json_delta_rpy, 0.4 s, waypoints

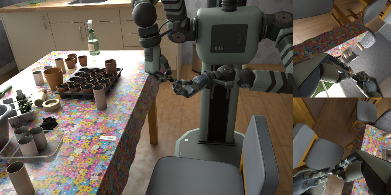R 503 -218 217, -50 44 -75, 69 -31 -65, 4, tips 13 29 104, 20 43 105, 6 48 106, -8 36 47. L 474 -190 170, 53 -65 54, -11 58 81, 4, tips 12 -29 105, 21 -44 106, 5 -47 105, -9 -36 49. Camera 1240 -122 548, -85 -20 -48, -19 98 -7

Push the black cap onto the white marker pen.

{"right": {"position": {"x": -1.2, "y": 0.3, "z": -3.5}, "rotation": {"roll": 0.2, "pitch": 0.3, "yaw": 0.1}, "grip": 0.00, "thumb": {"thumb_x": 0.9, "thumb_y": 10.0, "thumb_z": -3.3}, "index": {"index_x": -1.1, "index_y": -4.8, "index_z": -1.8}, "middle": {"middle_x": -0.7, "middle_y": -6.9, "middle_z": -2.8}, "ring": {"ring_x": 0.0, "ring_y": -0.4, "ring_z": 0.3}}, "left": {"position": {"x": 0.9, "y": -0.9, "z": 0.8}, "rotation": {"roll": 0.2, "pitch": 0.1, "yaw": 0.0}, "grip": 0.00, "thumb": {"thumb_x": 0.5, "thumb_y": -10.5, "thumb_z": -3.1}, "index": {"index_x": -0.9, "index_y": 1.0, "index_z": -0.9}, "middle": {"middle_x": -0.5, "middle_y": 4.7, "middle_z": -2.5}, "ring": {"ring_x": 0.0, "ring_y": 0.0, "ring_z": -0.1}}}
